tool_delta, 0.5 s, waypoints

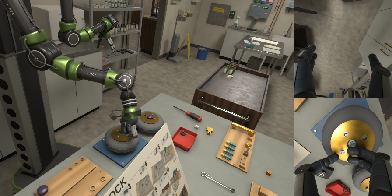R -13 570 638, 0 100 0, -45 0 89, 18, tips 0 -18 129, 12 17 131, -12 17 131. L -275 454 1492, 7 99 12, -92 1 40, 126, tips 0 75 145, 12 -74 147, -12 -74 147. Base. Camera 648, 6 50 86, 99 -12 0

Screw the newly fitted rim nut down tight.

R500500500500500500483t500509500i500491500m500491500 L501501500 B501500500
